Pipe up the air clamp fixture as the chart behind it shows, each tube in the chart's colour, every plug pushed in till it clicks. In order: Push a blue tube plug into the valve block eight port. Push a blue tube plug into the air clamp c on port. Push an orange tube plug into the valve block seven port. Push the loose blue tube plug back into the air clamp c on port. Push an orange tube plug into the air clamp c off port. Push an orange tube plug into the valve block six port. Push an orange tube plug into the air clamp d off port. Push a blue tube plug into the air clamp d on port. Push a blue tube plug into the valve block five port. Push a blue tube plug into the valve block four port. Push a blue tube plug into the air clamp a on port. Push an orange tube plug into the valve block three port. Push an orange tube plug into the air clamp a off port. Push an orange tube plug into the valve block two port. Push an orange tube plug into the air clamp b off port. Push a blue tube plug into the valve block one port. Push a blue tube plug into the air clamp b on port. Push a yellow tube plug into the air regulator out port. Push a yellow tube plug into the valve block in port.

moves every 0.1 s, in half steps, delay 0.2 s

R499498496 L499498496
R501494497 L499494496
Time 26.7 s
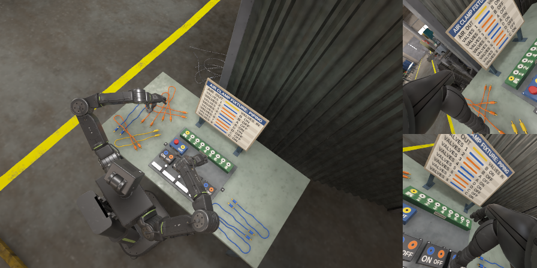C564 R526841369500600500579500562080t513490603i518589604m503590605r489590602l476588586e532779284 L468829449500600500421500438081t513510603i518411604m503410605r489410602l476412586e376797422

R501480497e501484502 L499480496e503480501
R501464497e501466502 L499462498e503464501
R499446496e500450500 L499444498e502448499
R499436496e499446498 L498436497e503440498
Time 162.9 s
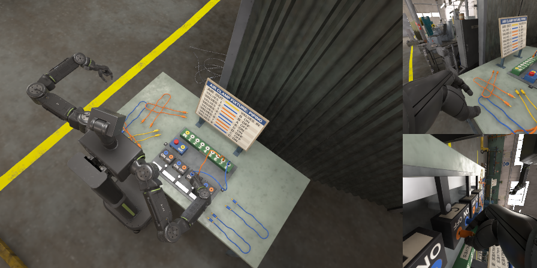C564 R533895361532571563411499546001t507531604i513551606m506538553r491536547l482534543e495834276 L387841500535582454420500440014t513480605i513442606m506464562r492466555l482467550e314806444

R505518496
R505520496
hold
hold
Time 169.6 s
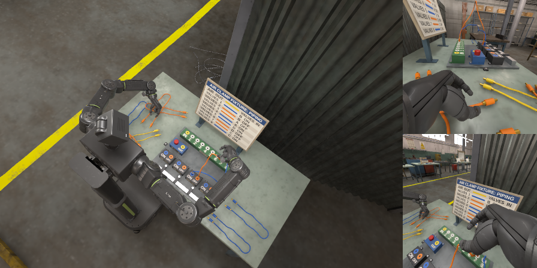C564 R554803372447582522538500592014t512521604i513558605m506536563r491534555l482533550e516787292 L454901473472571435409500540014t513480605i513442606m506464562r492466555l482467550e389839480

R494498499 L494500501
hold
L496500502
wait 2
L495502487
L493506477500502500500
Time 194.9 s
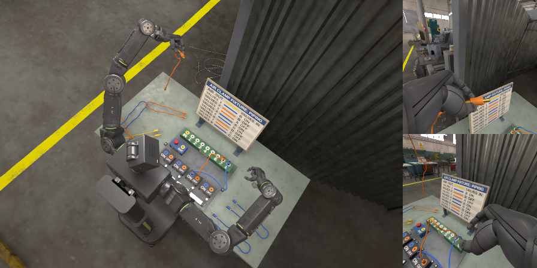C564 R588802345447582522539500592014t512521604i513558605m506536563r491534555l482533550e550786264 L499742475548571448427500432002t508472604i513452605m505462552r491464547l481465542e422756435

E507500
Lt509471487i505525487 E528497
E560494
E593490
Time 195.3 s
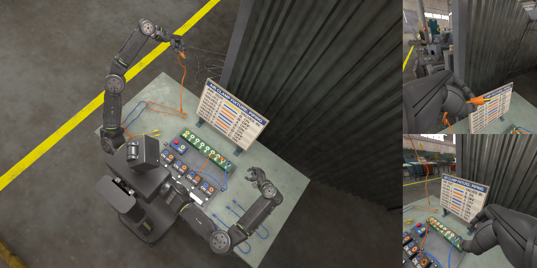C564 R588803344447582522539500592014t512521604i513558605m506536563r491534555l482533550e550786264 L499742474548571448427500432003t508472604i513452605m505462552r491464547l481465542e422756435

E621487
E638485
E642484
E634485
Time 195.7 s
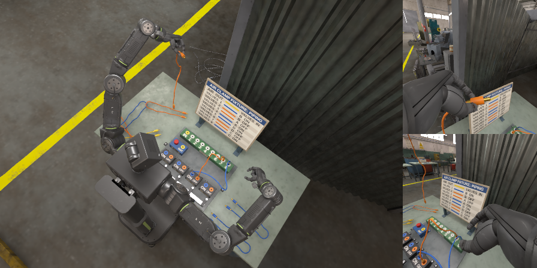C564 R588803344447582522539500592014t512521604i513558605m506536563r491534555l482533550e550786264 L499742474548571448427500432003t509472604i514452605m505462552r491464547l481465542e422756435

E613488
E582491
E547495
hold
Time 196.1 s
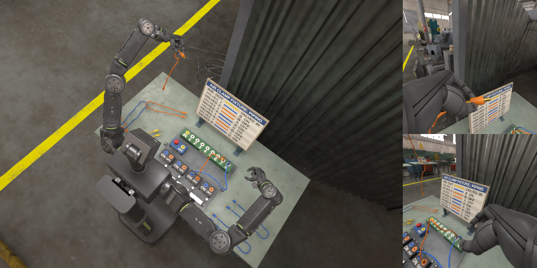C564 R588803344447582522539500592014t512521604i513558605m506536563r491534555l482533550e550786264 L499742474548571448427500432003t509472604i514452605m505462552r491464547l481465542e422756435

hold
hold
hold
hold
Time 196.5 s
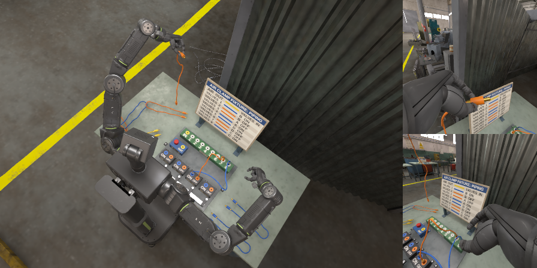C564 R588803344447582522539500592014t512521604i513558605m506536563r491534555l482533550e550786264 L499742474548571448427500432003t509472604i514452605m505462552r491464547l481465542e422756435

hold
hold
hold
hold
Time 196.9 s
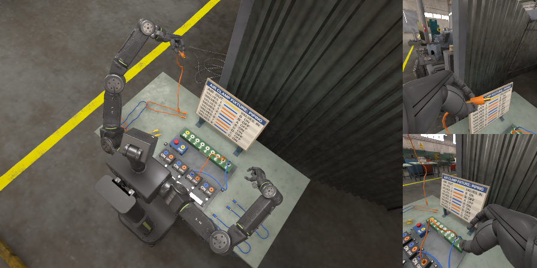C564 R588803344447582522539500592014t512521604i513558605m506536563r491534555l482533550e550786264 L499742474548571448427500432003t509472604i514452605m505462552r491464547l481465542e422756435

hold
hold
L478512487507500506500
L458530473514500514500e421500500
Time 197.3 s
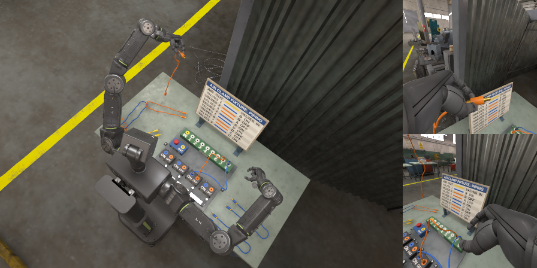C564 R588803344447582522539500592014t512521604i513558605m506536563r491534555l482533550e550786264 L499742474548571448427500432003t509472604i514452605m505462552r491464547l481465542e422756435

L426552453526500524500e378508500
L405568438536500533500e363522499
L395582429542502537500e362530493
L401594427545506538500e377532487
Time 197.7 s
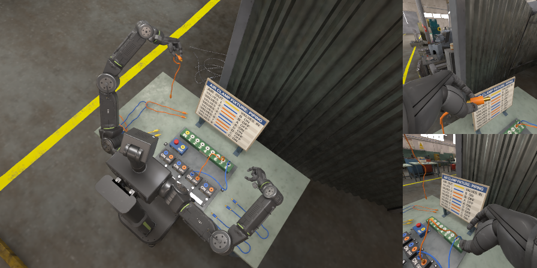C564 R588803344447582522539500592014t512521604i513558605m506536563r491534555l482533550e550786264 L496745472545575452427499432003t509472604i514452605m505462552r491464547l481465542e411756434

L421612434542512537500e395538489
L444630442539518534500e417550502
L470646456532526528500e443560518
L491652465526530522500
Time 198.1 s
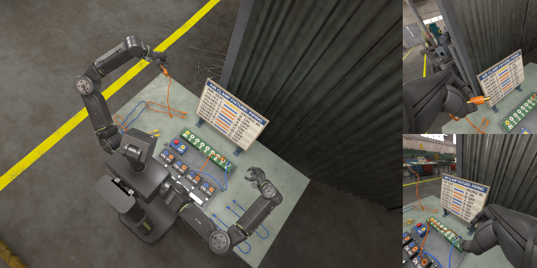C564 R587802344447582522539500592014t512521604i513558605m506536563r491534555l482533550e550787264 L479759462528592471426501432003t509472604i514452605m505462552r491464547l481465542e389761433

L507656474522534517500
L517656476520534514500e491562538
L523656476520536512500e499556537
L527654477520538512500e508546533
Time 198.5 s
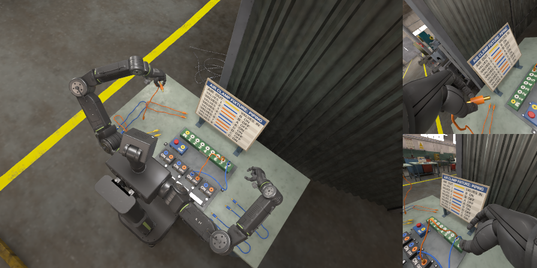C564 R588803345447582522539500592014t512521604i513558605m506536563r491534555l482533550e550787265 L474787455509599488416501445003t510473604i514452605m505462552r491464547l481465542e381771436

L540648476523542510500e527528530
L556638474525546510500e548508531
L579614472528550506500
L595590470532552505500
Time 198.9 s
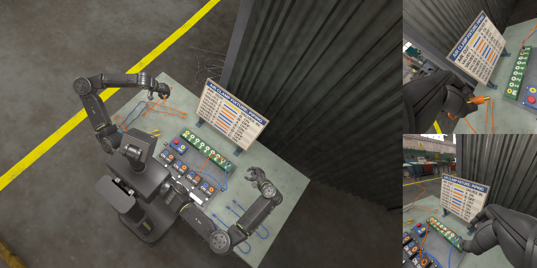C564 R588803344447582522539500592014t512521604i513558605m506536563r491534555l482533550e550787264 L479813452500600499407500464003t510473604i514452605m505462552r491464547l481465542e382779442

L607574467535554502500
L612568468534556500500e621484524
L614564467535556495500e623494519
L613564470534556493500e622504515
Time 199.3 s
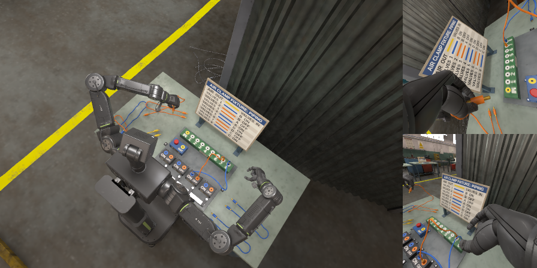C564 R588803345447582522539500592014t512521604i513558605m506536563r491534555l482533550e550787264 L493830448498599517400500493003t510473604i514452605m505462552r491464547l481465542e397777447

L609566471535556491500e615518514
L603570473534556487500e608534514
L591580476533558485500e594548515
L579588478531558481500e577564517
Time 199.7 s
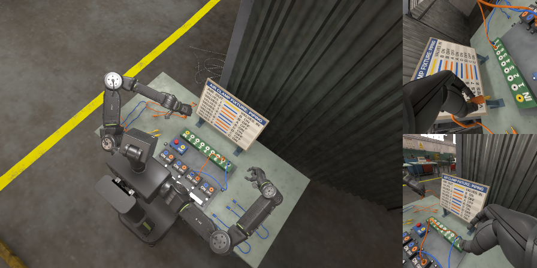C564 R588803344447582522539500592014t512521604i513558605m506536563r491534555l482533550e550787264 L510839444506594532402500521003t511473605i514452605m505462552r491464547l481465542e417777450

L563600485531556480500
L549610488530556478500
L540622487529556474500t504470486
L542628482526554473500
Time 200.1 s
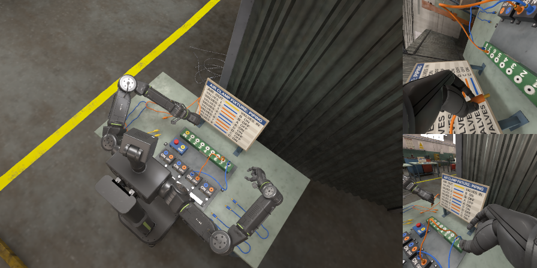C564 R588803344447582522539500592014t512521604i513558605m506536563r491534555l482533550e550786264 L528855440529585544416500554003t513473605i514452605m505462552r491464547l481465542e430786453

L557620465520548475500t502470486
L580604446516540481500
L602574424511526485500
L616548411507514491500t501470486
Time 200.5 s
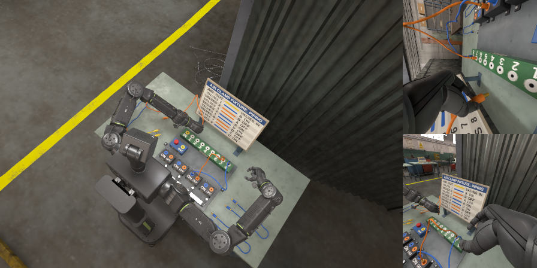C564 R588803344447582522539500592014t512521604i513558605m506536563r491534555l482533550e550787264 L535872438551574544434501575003t514473605i514452605m505462552r491464547l481465542e436807456

L618528401504506494500
L612518395
L586512394
L556512399
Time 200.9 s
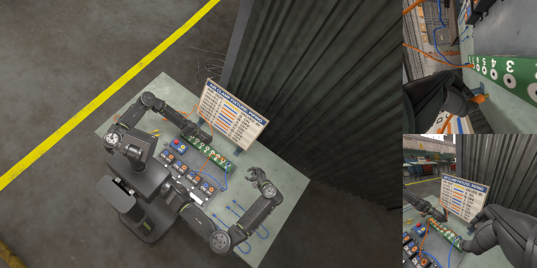C564 R588803344447582522539500592014t512521604i513558605m506536563r491534555l482533550e550787264 L554885423563567539447500585003t512472605i513452605m505462552r491464547l481465542e453821449

L526510413
L506508433
L497504458
hold
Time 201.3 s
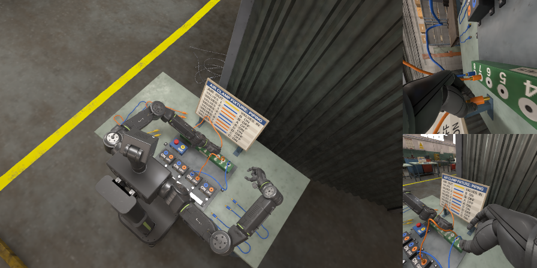C564 R588803344447582522539500592014t512521604i513558605m506536563r491534555l482533550e550786264 L566887408563567539447500585003t509472604i514452605m505462552r491464547l481465542e465827439

L497498493
hold
hold
hold
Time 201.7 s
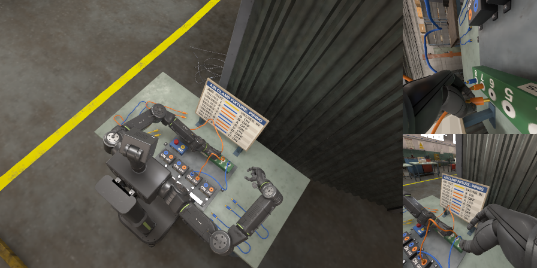C564 R588803344447582522539500592014t512521604i513558605m506536563r491534555l482533550e550786264 L566888401563567539447500585002t507471604i514452605m505462552r491464547l481465542e466830438

hold
hold
L497498499t509472487i505526486
hold
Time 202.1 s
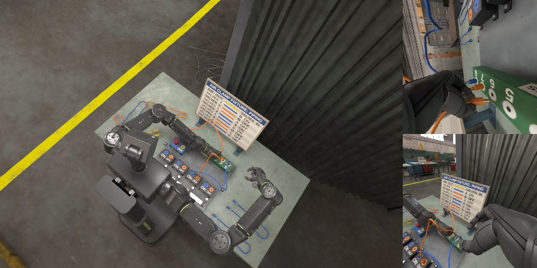C564 R588803344447582522539500592014t512521604i513558605m506536563r491534555l482533550e550786264 L566888401563567539447500585002t507471604i514452605m505462552r491464547l481465542e466830438

hold
hold
hold
hold
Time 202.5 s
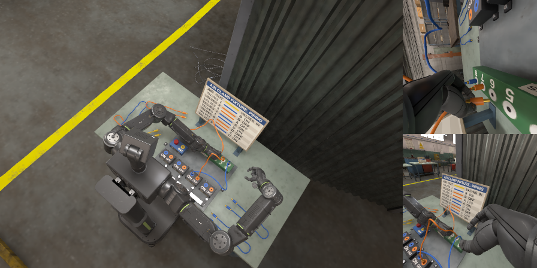C564 R588803344447582522539500592014t512521604i513558605m506536563r491534555l482533550e550786264 L566888401563567539447500585002t507471604i514452605m505462552r491464547l481465542e466830438

hold
hold
hold
hold
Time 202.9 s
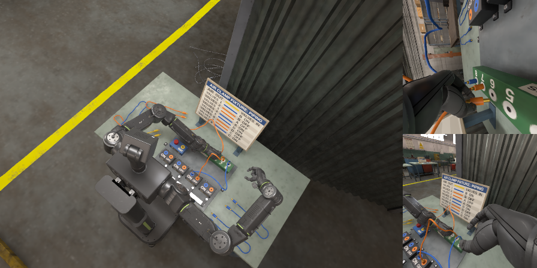C564 R588803344447582522539500592014t512521604i513558605m506536563r491534555l482533550e550786264 L566888401563567539447500585002t507471604i514452605m505462552r491464547l481465542e466830438

hold
Lt509472487
hold
hold
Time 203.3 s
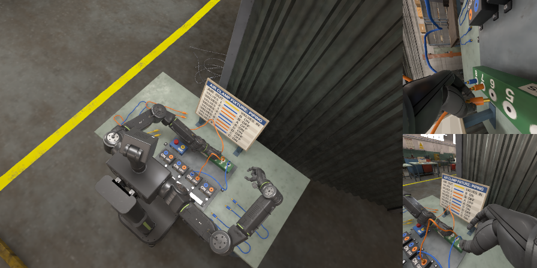C564 R588803344447582522539500592014t512521604i513558605m506536563r491534555l482533550e550786264 L566888401563567539447500585002t508472604i514452605m505462552r491464547l481465542e466830438

hold
hold
L497498499499500498500
L499500496495500491500
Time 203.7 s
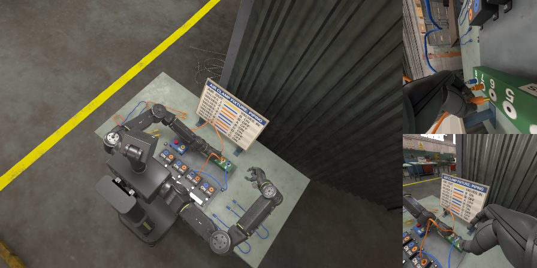C564 R588803344447582522539500592014t512521604i513558605m506536563r491534555l482533550e550786264 L566888401563567539447500585002t509472604i514452605m505462552r491464547l481465542e466830438

L497504493492500484500
L497504493490500480500
L496504495491500482500
L497502497493500488500
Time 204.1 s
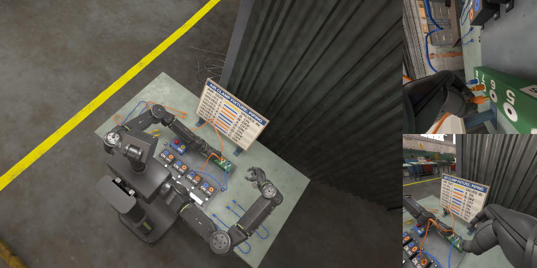C564 R588803344447582522539500592014t512521604i513558605m506536563r491534555l482533550e550786264 L566888400566565538447504585003t510472604i513452605m505462552r491464547l481465542e464834438

hold
hold
hold
hold
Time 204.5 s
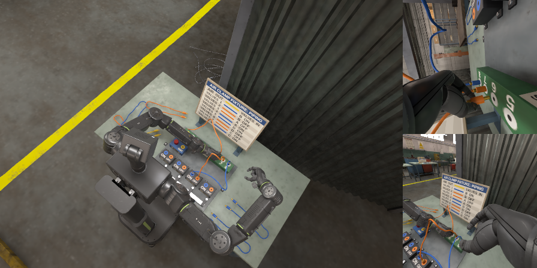C564 R588803344447582522539500592014t512521604i513558605m506536563r491534555l482533550e550786264 L566889400570562535447512584003t510472604i513452605m505462552r491464547l481465542e461842437

hold
hold
hold
hold
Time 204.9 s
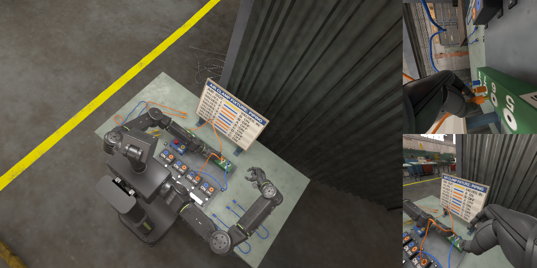C564 R588803344447582522539500592014t512521604i513558605m506536563r491534555l482533550e550786264 L567889400571561535447512584003t510472604i513452605m505462552r491464547l481465542e460842437

hold
L498502505
L497504510
L495506510
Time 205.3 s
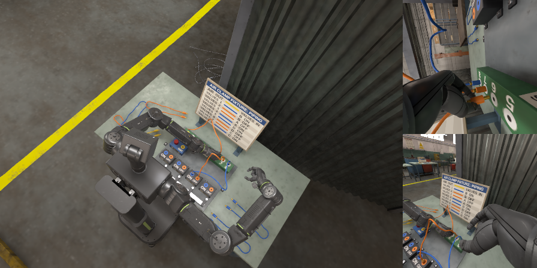C564 R588803344447582522539500592014t512521604i513558605m506536563r491534555l482533550e550786264 L567889400571561535447512584003t511472604i513452605m505462552r491464547l481465542e460842437

L496506506t504471487
L496506501
L497506499
L497506499
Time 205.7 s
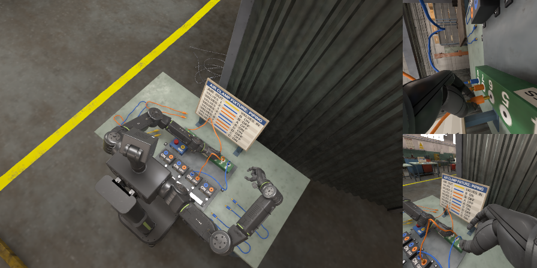C564 R588803344447582522539500592014t512521604i513558605m506536563r491534555l482533550e550786264 L566890401571561535447512584003t510472604i513452605m505462552r491464547l481465542e460842437

L497506499
hold
hold
hold
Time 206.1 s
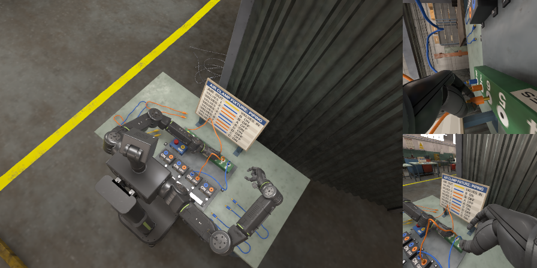C564 R588803344447582522539500592014t512521604i513558605m506536563r491534555l482533550e550786264 L567891401571561535448512584002t509472604i513452605m505462552r491464547l481465542e460843437

L493502498502498499500
L489504498
L489508498
L491512499
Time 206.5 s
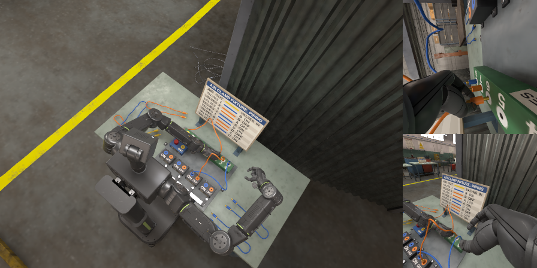C564 R588803344447582522539500592014t512521604i513558605m506536563r491534555l482533550e550786264 L566892401571561535447512584002t509472604i513452605m505462552r491464547l481465542e460844437

L492516501
L494520502
L495522504
L497524503
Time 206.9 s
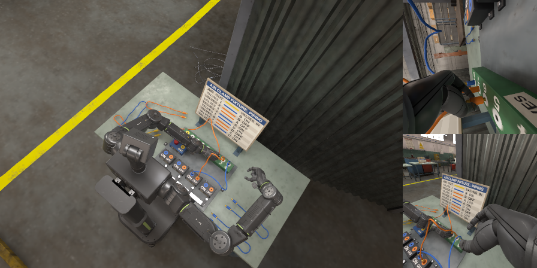C564 R588803344447582522539500592014t512521604i513558605m506536563r491534555l482533550e550786264 L565893400571561536447512584002t508471604i513451606m505462552r491464547l481465542e459846436

Lt509474488
hold
hold
hold
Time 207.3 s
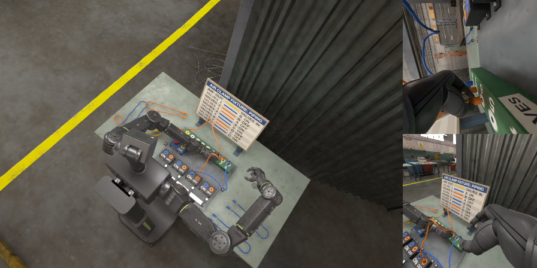C564 R587802344447582522539500592014t512521604i513558605m506536563r491534555l482533550e550787264 L565895400571560536447513584001t504470603i513450606m505462552r491464547l481465542e458848435

L498504505
L498498507
L499500509
L498504507
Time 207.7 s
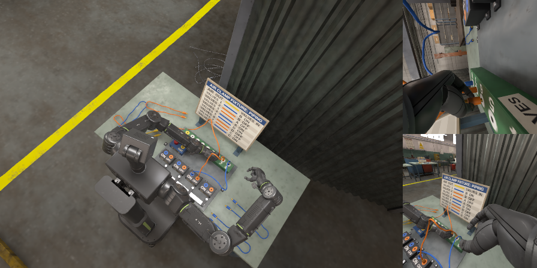C564 R588803344447582522539500592014t512521604i513558605m506536563r491534555l482533550e550787264 L565895400571560536447513584001t505469603i513450606m505462552r491464547l481465542e458848435

L498512505t509474488
L495518504
L497520503
L498518505
